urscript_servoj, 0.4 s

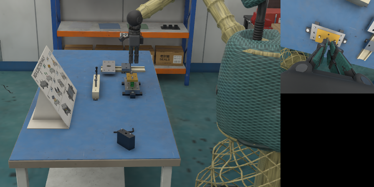R joints 144 43 38 115 -59 -69 -145, 652 -242 180, 0 -1 -100, 23 -97 1, 10. Torso joints 518. Base. Camera 320 1801 922, 13 -90 -42, -99 -16 3
servoj([2.5100, 0.7466, 0.6636, 2.0057, -1.0298, -1.2023, -2.5245])
rq_move(232)
set_torso([0.518])
set_base([0.000, 0.000, 0.0000])

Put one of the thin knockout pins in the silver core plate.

servoj([2.4910, 0.7339, 0.6627, 1.9942, -1.0346, -1.1866, -2.5246])
rq_move(255)
